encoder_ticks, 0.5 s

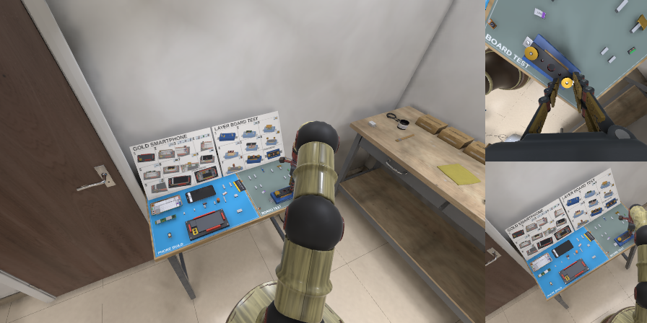R joints 54 43 28 66 0 42 99, 440 -567 66, 1 -1 -100, 45 -89 2, 31. Torso joints 346. Camera 40 129 992, 54 -47 -70, -65 -76 0
2664,2542,2363,2801,2046,2520,3180,31,346

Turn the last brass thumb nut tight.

2666,2544,2362,2799,2053,2522,2444,31,346
